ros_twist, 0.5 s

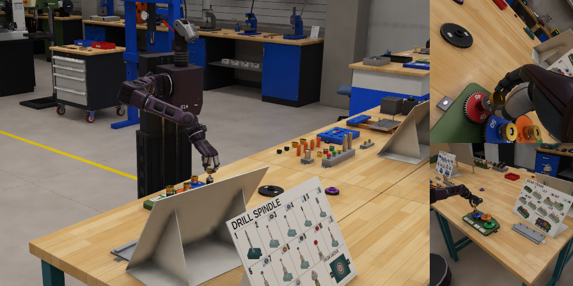R 593 -213 965, 0 0 -100, 97 25 0, 22, tips 13 22 104, 20 56 105, 5 56 105, -8 35 47, -18 36 42. Base. Camera 2224 -1353 1671, -78 56 -29, 58 82 2

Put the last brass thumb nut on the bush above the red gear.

twist: {linear: {x: -0.001, y: 0.000, z: -0.024}, angular: {x: 0.00, y: 0.00, z: 0.00}}
gripper: {position: 0.007}
thumb: {thumb_x: 0.000, thumb_y: 0.000, thumb_z: 0.000}
index: {index_x: 0.000, index_y: 0.000, index_z: 0.000}
middle: {middle_x: 0.000, middle_y: 0.000, middle_z: 0.000}
ring: {ring_x: 0.000, ring_y: 0.000, ring_z: 0.000}
little: {little_x: 0.000, little_y: 0.000, little_z: 0.000}
cmd_vel: {linear: {x: 0.000, y: 0.000}, angular: {z: 0.000}}
